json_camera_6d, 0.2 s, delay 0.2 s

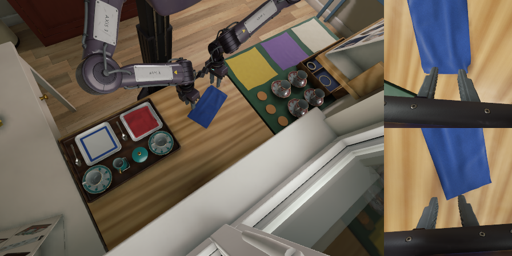R -9 -117 910, 11 48 87, 70 58 -41, 32. L 123 -238 971, 6 53 85, -70 -58 41, 32. Base. Camera 886, 12 -35 -93
{"right": {"position": [-0.009, -0.117, 0.910], "rotation": [0.701, -0.658, 0.276, 0.705, 0.579, -0.410], "gripper": 0.032}, "left": {"position": [0.123, -0.238, 0.971], "rotation": [-0.709, 0.618, -0.341, -0.703, -0.580, 0.412], "gripper": 0.032}, "base": [0.000, 0.000, 0.000]}

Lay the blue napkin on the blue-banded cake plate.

{"right": {"position": [-0.003, -0.131, 0.899], "rotation": [0.826, -0.518, 0.223, 0.563, 0.734, -0.381], "gripper": 0.036}, "left": {"position": [0.143, -0.220, 0.950], "rotation": [-0.828, 0.451, -0.334, -0.556, -0.741, 0.377], "gripper": 0.036}, "base": [0.000, 0.000, 0.000]}
